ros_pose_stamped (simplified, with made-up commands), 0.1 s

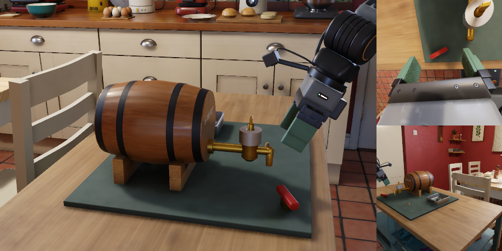R 471 330 150, 46 8 -89, -1 -99 -10, 92. Camera 531 1060 438, 16 -92 -36, -99 -17 -1
pose: {position: {x: 0.4711, y: 0.3296, z: 0.1501}, orientation: {x: -0.971, y: 0.018, z: -0.234, w: 0.047}}
gripper: {position: 0.0916}

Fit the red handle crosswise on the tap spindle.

pose: {position: {x: 0.4615, y: 0.3409, z: 0.1295}, orientation: {x: -0.955, y: -0.098, z: -0.275, w: 0.057}}
